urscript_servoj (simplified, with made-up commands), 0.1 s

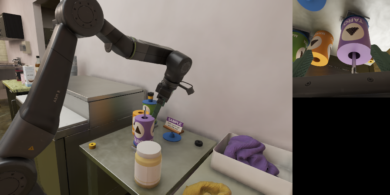R joints 24 34 63 22 87 56, 558 -197 203, 9 36 -93, -98 -12 -14, 110. Torso joints 279. Base. Camera -89 -456 438, 86 43 -26, 46 -89 4
servoj([0.4170, 0.5913, 1.0931, 0.3774, 1.5269, 0.9780])
rq_move(0)
set_torso([0.279])
set_base([0.000, 0.000, 0.0000])

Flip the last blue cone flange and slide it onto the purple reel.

servoj([0.4817, 0.6417, 1.0691, 0.4905, 1.5180, 1.0154])
